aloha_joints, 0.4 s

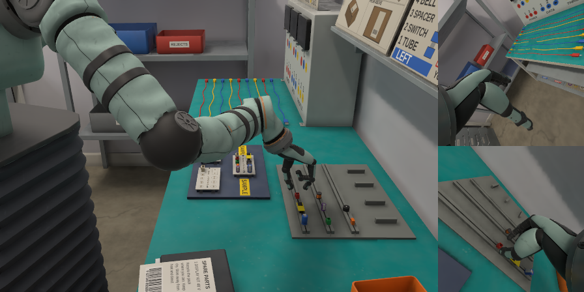R joints -17 49 10 98 39 -82 95, 292 -606 49, 0 0 -100, 36 -93 0, 11, tips 13 23 105, 13 56 105, 5 37 62. L joints 49 13 -22 96 53 -122 78, 554 82 256, 0 0 -100, -100 0 0, 81, tips 13 10 103, 18 -89 104, 3 -89 105. Torso joints 309. Base. Camera -493 -743 511, 84 35 -42, 38 -92 -2
[0.852, 0.219, -0.376, 1.668, 0.921, -2.138, 1.355, 1.00, 0.013, 0.010, 0.103, 0.018, -0.089, 0.104, 0.003, -0.089, 0.105, -0.290, 0.847, 0.179, 1.707, 0.674, -1.423, 1.665, 0.14, 0.013, 0.023, 0.105, 0.013, 0.056, 0.105, 0.005, 0.037, 0.062, 0.309, 0.000, 0.000, 0.000]

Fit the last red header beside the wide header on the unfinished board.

[0.852, 0.219, -0.376, 1.668, 0.921, -2.138, 1.355, 1.00, 0.013, 0.010, 0.103, 0.018, -0.089, 0.104, 0.003, -0.089, 0.105, -0.272, 0.823, 0.146, 1.654, 0.620, -1.364, 1.653, 0.14, 0.013, 0.023, 0.105, 0.012, 0.056, 0.105, 0.005, 0.036, 0.062, 0.309, 0.000, 0.000, 0.000]
